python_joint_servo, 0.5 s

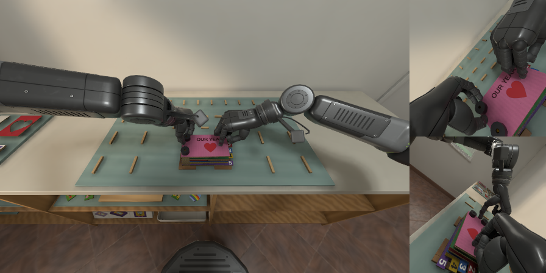R joints 101 51 -86 107 129 -48 -49, 463 -55 77, 0 35 -94, -1 94 35, 0, tips 21 44 80, 17 49 125, 6 43 74, -10 40 66, -22 39 60. L joints 133 34 -112 120 74 -60 74, 490 64 81, -1 0 -100, -95 32 1, 31, tips 16 -24 124, 23 -70 126, 6 -70 125, -10 -41 65, -22 -40 58. Torso joints 148. Base. Head 0 36. Camera 189 1 420, 66 0 -75, 0 -100 0
right.servo_j([1.757, 0.882, -1.498, 1.873, 2.254, -0.830, -0.848])
right.gripper.move(0.000)
right.move_thumb(0.021, 0.044, 0.080)
right.move_index(0.017, 0.049, 0.125)
right.move_middle(0.006, 0.043, 0.074)
right.move_ring(-0.010, 0.040, 0.066)
right.move_little(-0.022, 0.039, 0.060)
left.servo_j([2.329, 0.602, -1.963, 2.102, 1.289, -1.043, 1.298])
left.gripper.move(0.031)
left.move_thumb(0.016, -0.024, 0.124)
left.move_index(0.023, -0.070, 0.126)
left.move_middle(0.006, -0.070, 0.125)
left.move_ring(-0.010, -0.041, 0.065)
left.move_little(-0.022, -0.040, 0.058)
torso.move(0.148)
base.move(0.000, 0.000, 0.000)
head.move(0.001, 0.629)

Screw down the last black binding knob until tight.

right.servo_j([1.759, 0.883, -1.504, 1.877, 2.244, -0.831, -0.844])
right.move_index(0.018, 0.041, 0.122)
right.move_middle(0.006, 0.043, 0.075)
left.servo_j([2.355, 0.252, -1.961, 1.900, 1.524, -1.599, 2.255])
left.move_thumb(0.015, -0.024, 0.124)
left.move_middle(0.006, -0.070, 0.126)
left.move_ring(-0.010, -0.040, 0.066)
left.move_little(-0.022, -0.039, 0.059)
torso.move(0.147)
